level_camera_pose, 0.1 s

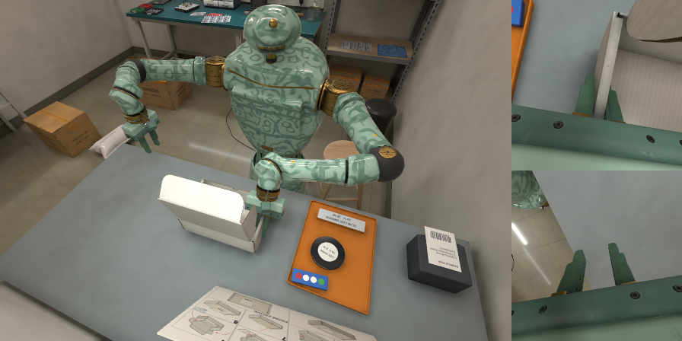R -389 591 640, 2 100 0, -46 0 -89, 33. L -2 691 350, -16 87 -47, -94 2 34, 9. Base. Camera 1534, -2 75 66, 100 3 0
R403648410502600500454500411033 L499673338484587453406502534009 B500500500

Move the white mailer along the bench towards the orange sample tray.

L499673338484587453406501534000 B499508499
